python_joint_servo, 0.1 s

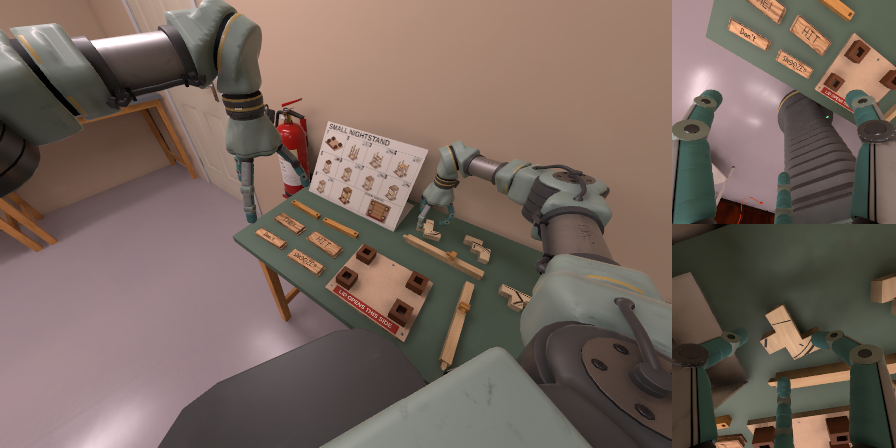R joints 79 63 -91 62 -117 94 -15, 507 -566 60, 0 0 -100, -97 25 0, 77, tips 0 -53 147, 37 22 147, -37 22 147. L joints 114 2 -95 70 -105 115 -60, 510 -52 330, 0 0 -100, 0 -100 0, 142, tips 0 82 147, 71 -41 147, -71 -41 147. Torso joints 347. Base. Camera 102 -35 605, 66 -28 -70, -39 -92 0
right.servo_j([1.383, 1.097, -1.585, 1.074, -2.048, 1.633, -0.263])
right.gripper.move(0.077)
right.move_thumb(0.000, -0.053, 0.147)
right.move_index(0.037, 0.022, 0.147)
right.move_middle(-0.037, 0.022, 0.147)
left.servo_j([1.985, 0.027, -1.659, 1.219, -1.828, 2.014, -1.052])
left.gripper.move(0.142)
left.move_thumb(0.000, 0.082, 0.147)
left.move_index(0.071, -0.041, 0.147)
left.move_middle(-0.071, -0.041, 0.147)
torso.move(0.347)
base.move(0.000, 0.000, 0.000)

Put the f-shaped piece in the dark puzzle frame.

right.gripper.move(0.058)
right.move_thumb(0.000, -0.043, 0.147)
right.move_index(0.030, 0.017, 0.147)
right.move_middle(-0.030, 0.017, 0.147)
left.servo_j([1.985, 0.027, -1.659, 1.218, -1.828, 2.015, -1.053])
